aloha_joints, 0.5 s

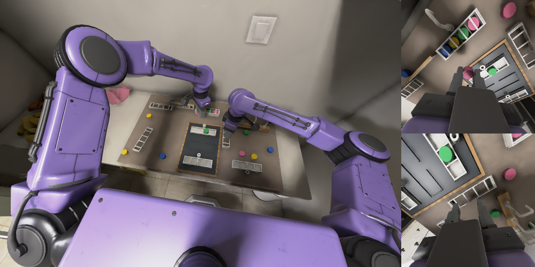R joints 78 33 95 103 -65 -110 36, 470 -76 83, 1 1 -100, 93 -36 0, 42. L joints 124 2 31 80 -17 -63 4, 556 76 99, 0 0 -100, -79 -61 0, 26. Torso joints 779. Base. Head 9 59. Camera 118 10 629, 51 8 -86, 15 -99 0
[2.168, 0.038, 0.548, 1.404, -0.299, -1.096, 0.065, 0.27, 1.359, 0.580, 1.660, 1.801, -1.135, -1.916, 0.632, 0.45, 0.779, 0.000, 0.000, 0.000, 0.151, 1.030]

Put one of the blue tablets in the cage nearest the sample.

[2.202, -0.043, 0.676, 1.572, -0.423, -1.014, -0.092, 0.25, 1.295, 1.051, 1.720, 2.038, -1.131, -1.881, 0.380, 0.45, 0.778, 0.000, 0.000, 0.000, 0.152, 1.029]
